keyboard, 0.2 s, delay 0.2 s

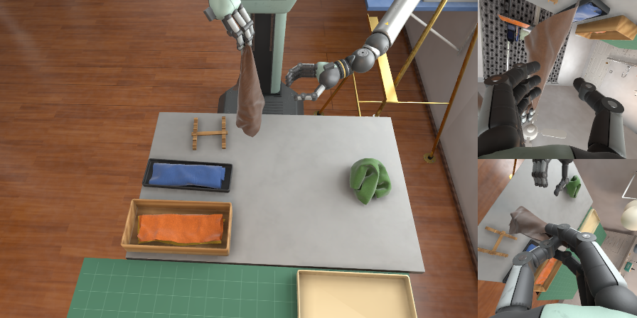R -6 663 827, 51 79 -34, 53 -60 -60, 0, tips 0 -3 144, 23 -8 143, 0 11 149, -23 -5 143. L 151 845 814, -93 20 -30, 33 17 -93, 50, tips 0 35 145, 23 -34 146, 0 -33 147, -23 -33 147. Base. Camera 1870, -3 84 54, 100 4 0

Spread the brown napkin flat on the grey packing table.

R> d1 i3 e5 l2 L> a2 f7 s1 k2 e3 j1
